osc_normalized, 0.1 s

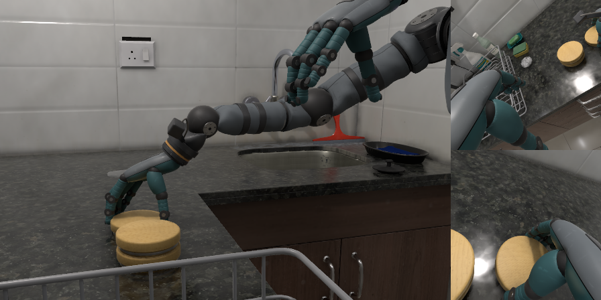R 659 -224 23, 16 21 -96, 88 -47 4, 91, tips 17 -7 124, 21 99 125, 3 99 125, -13 96 122, -28 98 106. L 422 51 269, 0 0 -100, -100 0 0, 96, tips 15 12 123, 21 -106 124, 4 -106 125, -13 -107 122, -28 -104 102. Camera 710 533 299, -28 -94 -19, -96 28 0

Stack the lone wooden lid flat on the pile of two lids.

[0.000, 0.000, 0.000, 0.000, 0.000, 0.000, -0.59, 0.000, 0.000, 0.000, 0.000, 0.000, 0.000, 0.000, 0.000, 0.000, 0.000, 0.000, 0.000, 0.003, -0.012, 0.003, 0.000, 0.000, 0.000, 0.000, 0.000, 0.000, -1.00, 0.000, 0.000, 0.000, 0.000, 0.000, 0.000, 0.000, 0.000, 0.000, 0.000, 0.000, 0.000, 0.000, 0.000, 0.000]
